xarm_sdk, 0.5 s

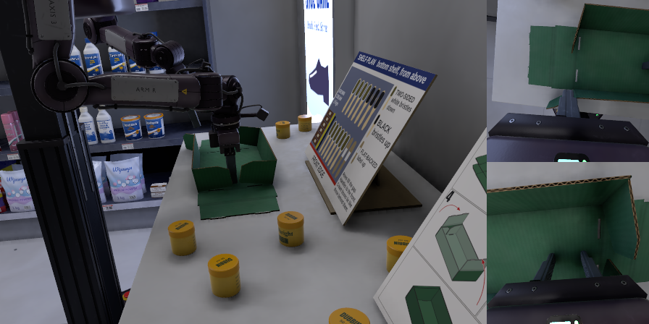R 333 -88 15, 0 0 -100, 5 -100 0, 50. L 237 156 91, 25 1 -97, 4 -100 0, 0. Base. Camera 354 -1036 389, 1 94 -34, 100 -4 -8
right.set_servo_cartesian([332.7, -87.8, 14.8, 179.9, -0.3, 2.9])
right.set_gripper_position(386)
left.set_servo_cartesian([237.0, 155.6, 90.6, 179.9, -14.3, 2.3])
left.set_gripper_position(0)
base.move(0.0, 0.0, 0.0)

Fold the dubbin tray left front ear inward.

right.set_servo_cartesian([331.7, -87.1, 4.7, 180.0, 0.0, 2.5])
right.set_gripper_position(391)
left.set_servo_cartesian([183.8, 163.7, 39.6, 179.8, -10.1, 2.3])
left.set_gripper_position(3)
base.move(-0.2, 0.0, 0.0)
